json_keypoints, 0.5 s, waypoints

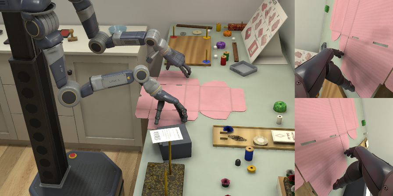R 566 -209 21, 10 -45 -89, 92 39 -10, 96, tips 15 -12 123, 21 105 124, 4 106 125, -13 107 121, -28 104 102. L 565 224 21, 9 45 -89, -92 37 9, 96, tips 15 12 123, 24 -107 124, 6 -106 125, -10 -40 66, -21 -39 60. Base. Camera 702 -1519 978, -14 83 -54, 99 14 -4
{"right": {"points": [554.6, -155.3, 127.3, 513.2, -231.9, 26.4, 619.5, -187.0, 15.3], "thumb": [15.0, -12.3, 122.9], "index": [20.9, 105.0, 123.9], "middle": [3.9, 106.2, 125.1], "ring": [-12.5, 106.9, 121.4], "little": [-28.3, 104.1, 101.7]}, "left": {"points": [553.7, 169.6, 127.2, 511.2, 245.2, 26.0, 618.4, 202.1, 15.3], "thumb": [15.1, 12.3, 123.0], "index": [24.3, -107.0, 123.7], "middle": [6.0, -106.2, 125.3], "ring": [-10.0, -40.2, 66.2], "little": [-21.1, -39.0, 60.0]}, "base": [0.0, 0.0, 0.000]}

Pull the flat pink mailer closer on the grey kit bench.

{"right": {"points": [507.5, -166.2, 127.2, 465.5, -243.0, 26.7, 571.9, -198.3, 15.0], "thumb": [15.1, -12.6, 122.7], "index": [20.8, 96.4, 126.9], "middle": [3.9, 105.8, 124.9], "ring": [-12.6, 106.5, 122.1]}, "left": {"points": [506.1, 158.7, 126.0, 462.4, 234.5, 25.4, 569.5, 191.5, 13.5], "thumb": [15.1, 12.0, 123.1], "index": [24.2, -102.0, 124.8], "middle": [5.5, -106.2, 125.3], "ring": [-10.1, -40.2, 66.5], "little": [-20.3, -38.3, 60.2]}, "base": [-0.1, 0.0, 0.000]}
